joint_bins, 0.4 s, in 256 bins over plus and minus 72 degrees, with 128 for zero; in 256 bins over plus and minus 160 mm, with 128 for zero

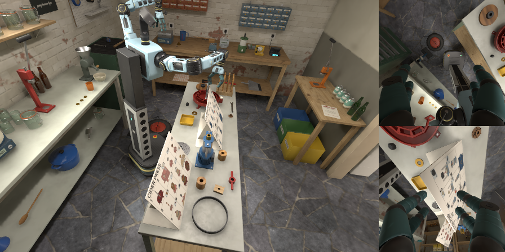R joints 15 105 -12 104 -79 110 -101, 315 -501 317, -32 -12 -94, 36 -93 0, 54, tips 19 -35 131, 19 35 131, -19 35 131, -19 -35 131. L joints -4 140 36 97 -36 103 -58, 366 257 535, 0 0 -100, 0 -100 0, 112, tips 19 66 131, 19 -66 131, -19 -66 131, -19 66 131. Torso joints 811. Base. Camera -730 -1301 1022, 53 53 -66, 74 -67 6

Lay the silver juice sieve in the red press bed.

124 136 126 129 132 121 118 124 128 128 128 128 128 128 128 128 128 128 128 128 128 128 128 128 128 128 128 255 128 128 128 128 128 128 128 128 128 128 128 128 128 128 128 128
